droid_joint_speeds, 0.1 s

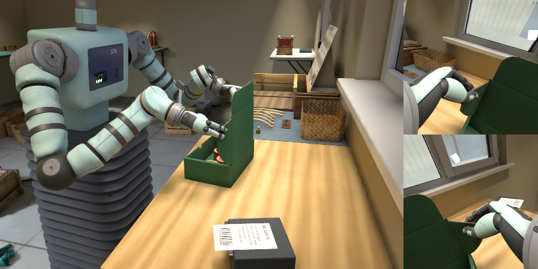R joints 30 32 -29 125 22 -89 144, 537 -122 981, 61 61 -50, 71 -71 0, 0, tips 12 33 103, 20 42 105, 3 45 106. L joints 27 30 -22 125 26 -83 131, 540 136 983, 58 -64 -50, -75 -67 0, 0, tips 12 -35 104, 14 -45 105, 3 -45 104. Torso joints 246. Base. Camera 779 -897 1279, -34 87 -35, 93 35 -2

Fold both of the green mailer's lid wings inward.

[-0.27, -0.70, -0.23, 0.04, -0.95, -0.46, 0.34, 1.00, 0.006, -0.012, 0.003, 0.000, 0.000, 0.000, 0.000, 0.000, 0.000, -0.19, -0.70, -0.36, 0.10, -1.09, -0.60, 0.56, 1.00, 0.000, 0.000, 0.000, 0.000, 0.000, 0.000, 0.000, 0.000, 0.000, 0.001, 0.000, 0.000, 0.00]
